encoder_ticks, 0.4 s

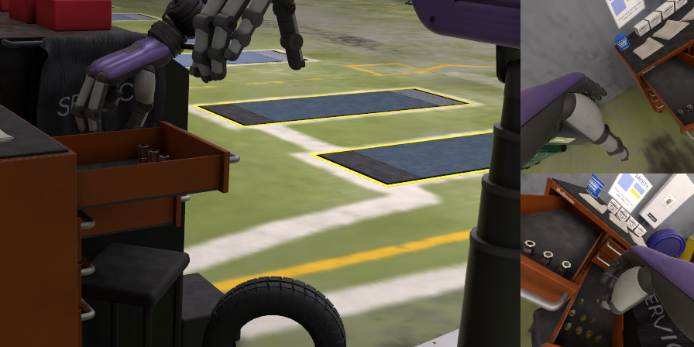R joints 27 97 -55 126 19 -38 84, 605 -663 201, 16 -4 -99, 97 -16 16, 36, tips 26 51 217, 41 113 219, 11 113 219, -17 71 116, -37 68 104. L joints 100 5 -84 106 59 -101 96, 651 -124 463, 0 0 -100, -100 0 0, 168, tips 26 18 216, 37 -182 218, 7 -183 219, -22 -184 213, -49 -181 180. Torso joints 377. Camera 1556 997 693, -62 -74 -28, -78 63 5
2360,3156,1427,3484,2260,1615,3002,36,26,51,217,41,113,219,11,113,219,-17,71,116,-37,68,104,3188,2102,1096,3253,2723,897,3142,168,26,18,216,37,-182,218,7,-183,219,-22,-184,213,-49,-181,180,377

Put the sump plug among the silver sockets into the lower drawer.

done
